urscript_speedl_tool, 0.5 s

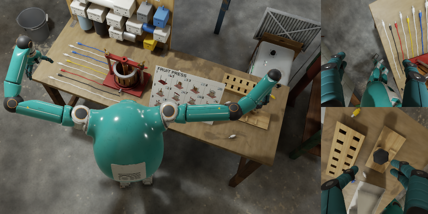R 629 1588 851, -1 100 0, 16 0 -99, 74, tips 0 -46 146, 12 45 147, -12 45 147. L -635 1456 940, 0 100 1, 72 -1 70, 126, tips 0 75 145, 12 -74 147, -12 -74 147. Base. Camera 1771, 2 90 44, 100 -3 0

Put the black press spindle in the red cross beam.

speedl(in_tool([0.016, 0.037, 0.044, 0.00, 0.00, 0.00]), a=5) # right
rq_move(105) # right
set_thumb([0.000, 0.000, 0.000]) # right
set_index([0.000, 0.000, 0.000]) # right
set_middle([0.000, 0.000, 0.000]) # right
speedl(in_tool([0.000, 0.000, 0.000, 0.00, 0.00, 0.00]), a=5) # left
rq_move(0) # left
set_thumb([0.000, 0.000, 0.000]) # left
set_index([0.000, 0.000, 0.000]) # left
set_middle([0.000, 0.000, 0.000]) # left
set_base([0.000, 0.000, 0.000])
